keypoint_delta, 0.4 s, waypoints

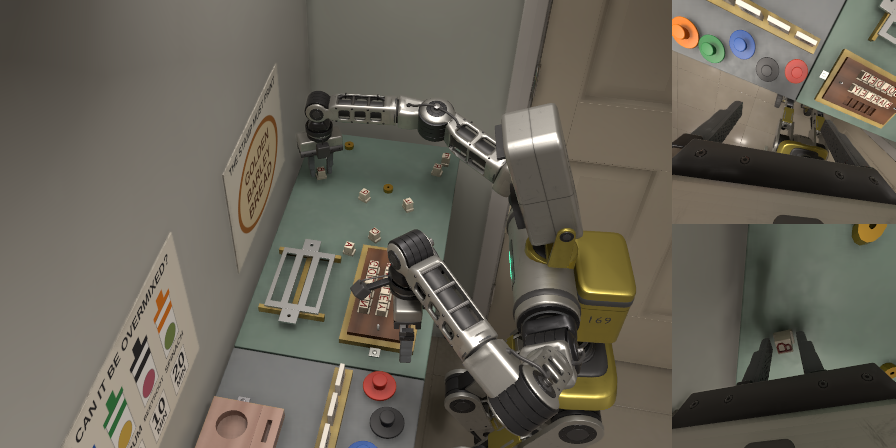R -61 1357 1534, 0 100 0, 97 0 26, 35. L 108 1139 848, 0 100 0, 4 0 100, 110. Base. Camera 1382, -1 71 70, 100 2 0

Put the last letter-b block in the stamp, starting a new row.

R500499500534500509467500491 L500500500 B500500500
